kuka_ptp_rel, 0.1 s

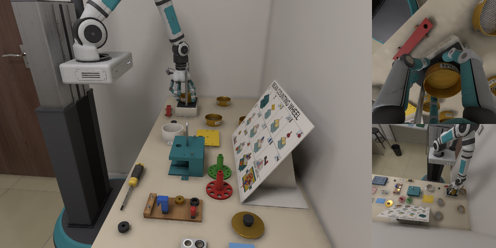R joints -35 36 123 1 21 36, 408 243 88, 0 0 -100, 100 -4 0, 111, tips 0 -27 147, 39 -13 147, 48 66 147, -48 66 147, -39 -13 147. Torso joints 730. Base. Camera 517 -1007 525, -6 90 -44, 100 6 -1

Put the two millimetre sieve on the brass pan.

PTP_REL {A1 0.00, A2 -1.99, A3 0.46, A4 -0.04, A5 1.53, A6 0.04}
GRIP(110.6)
